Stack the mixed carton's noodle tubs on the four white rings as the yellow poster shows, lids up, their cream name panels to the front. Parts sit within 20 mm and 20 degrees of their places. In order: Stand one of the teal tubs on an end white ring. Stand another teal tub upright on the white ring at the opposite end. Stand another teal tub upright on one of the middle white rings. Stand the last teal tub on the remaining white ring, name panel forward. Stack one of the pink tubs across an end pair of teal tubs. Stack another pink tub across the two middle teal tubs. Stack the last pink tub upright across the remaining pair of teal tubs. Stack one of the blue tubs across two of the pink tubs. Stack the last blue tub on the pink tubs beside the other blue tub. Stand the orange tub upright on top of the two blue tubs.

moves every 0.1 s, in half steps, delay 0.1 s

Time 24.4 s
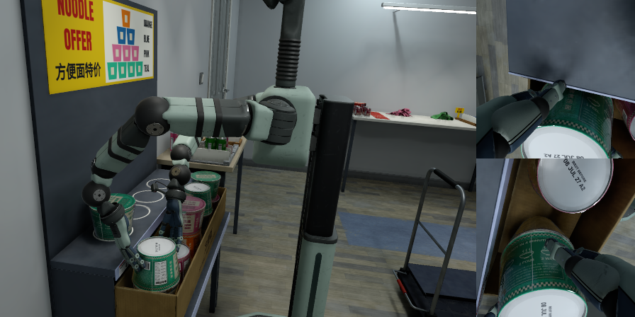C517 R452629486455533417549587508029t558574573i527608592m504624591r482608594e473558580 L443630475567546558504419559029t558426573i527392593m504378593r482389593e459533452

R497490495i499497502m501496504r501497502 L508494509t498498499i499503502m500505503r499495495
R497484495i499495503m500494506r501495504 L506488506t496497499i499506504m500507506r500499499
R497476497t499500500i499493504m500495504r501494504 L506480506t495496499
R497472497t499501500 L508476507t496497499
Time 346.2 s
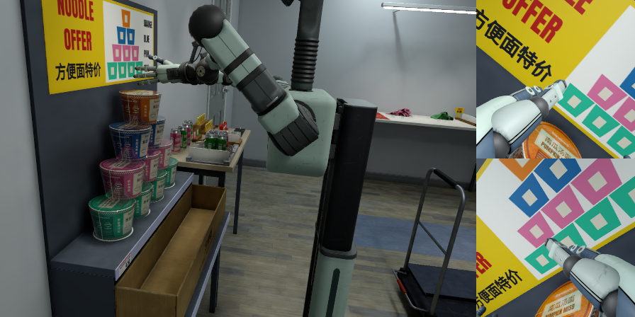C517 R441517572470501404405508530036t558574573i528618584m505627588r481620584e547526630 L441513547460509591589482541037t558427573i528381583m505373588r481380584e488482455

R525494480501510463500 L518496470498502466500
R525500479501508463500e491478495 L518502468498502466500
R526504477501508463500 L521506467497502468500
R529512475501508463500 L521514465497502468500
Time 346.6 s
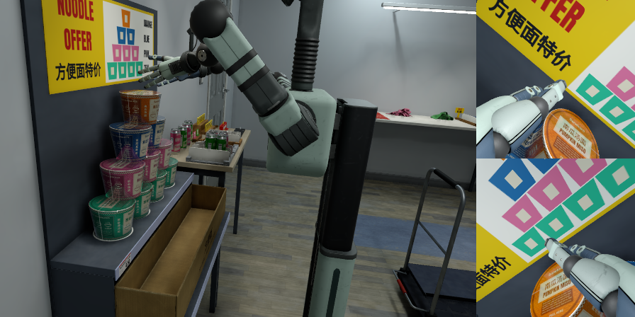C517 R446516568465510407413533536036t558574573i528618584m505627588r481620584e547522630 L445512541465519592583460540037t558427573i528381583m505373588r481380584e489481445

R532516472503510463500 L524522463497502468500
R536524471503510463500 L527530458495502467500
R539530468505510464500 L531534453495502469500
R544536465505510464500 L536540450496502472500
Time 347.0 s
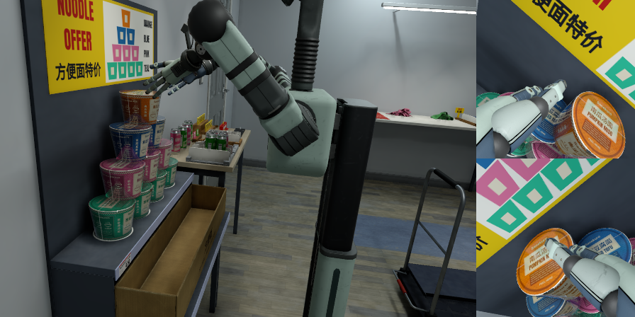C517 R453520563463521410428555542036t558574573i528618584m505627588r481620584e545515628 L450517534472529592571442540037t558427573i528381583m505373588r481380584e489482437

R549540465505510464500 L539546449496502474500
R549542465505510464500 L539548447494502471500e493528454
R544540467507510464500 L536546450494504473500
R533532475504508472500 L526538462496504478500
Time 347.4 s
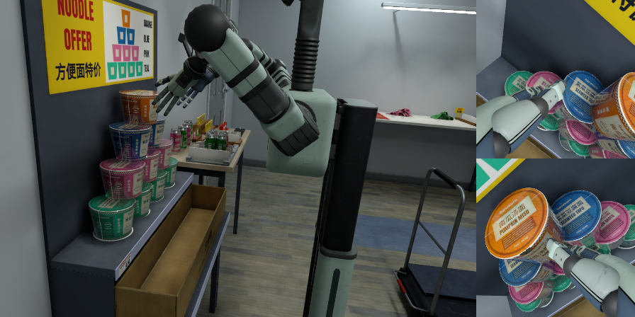C517 R462529557463534413449570549036t558574573i528618584m505627588r481620584e543508625 L458527523481538591558430541037t558427573i528381583m505373588r481380584e489487427

R522520482503506482500 L516524474498502485500
R513508491501502490500 L510512488
L505502497
hold
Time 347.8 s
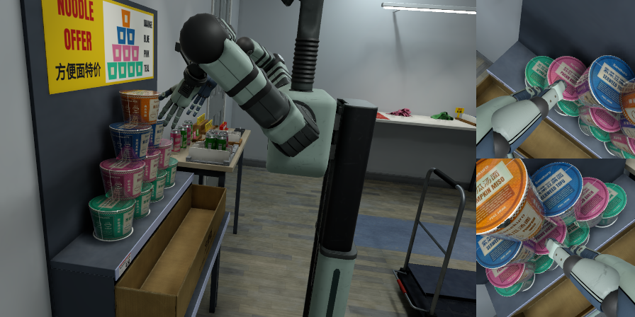C517 R467534553465542416463576553036t558574573i528618584m505627588r481620584e541504623 L462533517487541590550424542037t558427573i528381583m505373588r481380584e488490422

hold
hold
R501500496
hold
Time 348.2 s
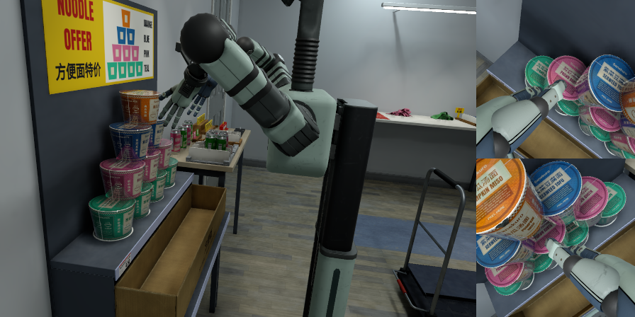C517 R467534553465542416463576553036t558574573i528618584m505627588r481620584e541504623 L462533517487541590550424542037t558427573i528381583m505373588r481380584e488490422

hold
hold
hold
hold
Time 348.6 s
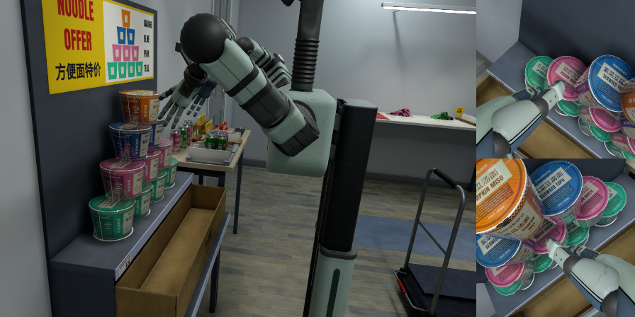C517 R467535553465542416463576553036t558574573i528618584m505627588r481620584e540504623 L462533517487541590550424542037t558427573i528381583m505373588r481380584e488490422

hold
hold
hold
hold
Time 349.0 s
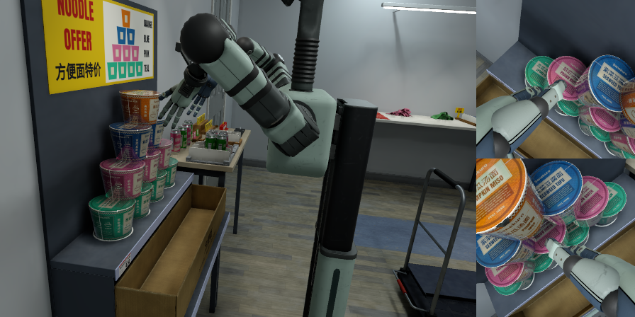C517 R467535553465542416463576553036t558574573i528618584m505627588r481620584e540504623 L462533517487541590550424542037t558427573i528381583m505373588r481380584e488490422

done
